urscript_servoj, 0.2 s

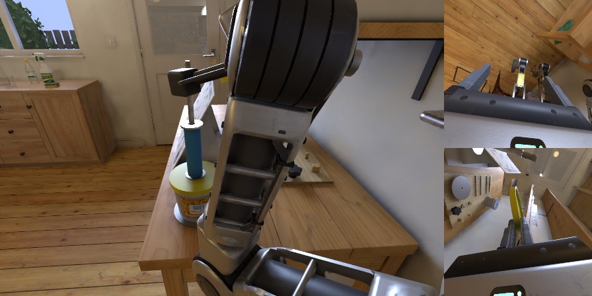R joints 54 -19 -17 137 -55 -109 51, 420 -219 376, 88 -45 -15, 34 38 86, 11. L joints 109 57 -78 122 -65 107 -109, 326 209 220, 0 0 -100, 1 -100 0, 110. Torso joints 338. Base. Camera 123 -36 418, 80 -35 -48, -40 -92 0
servoj([0.9488, -0.3359, -0.2950, 2.3949, -0.9590, -1.9083, 0.8898]) # right
rq_move(229) # right
servoj([1.9048, 0.9894, -1.3574, 2.1341, -1.1361, 1.8729, -1.9040]) # left
rq_move(0) # left
set_torso([0.338])
set_base([0.000, 0.000, 0.0000])

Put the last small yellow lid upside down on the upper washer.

servoj([1.0369, -0.3724, -0.3706, 2.3394, -0.9664, -1.9683, 1.1862]) # right
rq_move(254) # right
set_base([0.000, 0.000, 0.0001])
